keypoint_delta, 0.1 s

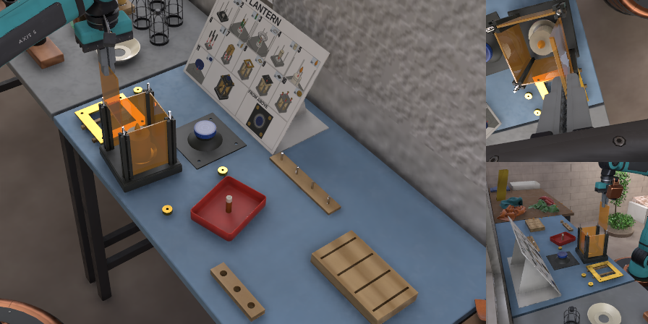R -253 966 1255, 0 100 0, -86 0 -51, 3. Base. Camera 2105, 3 70 71, 100 -4 0

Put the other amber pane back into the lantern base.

R500519500496500498504500503 B500500500
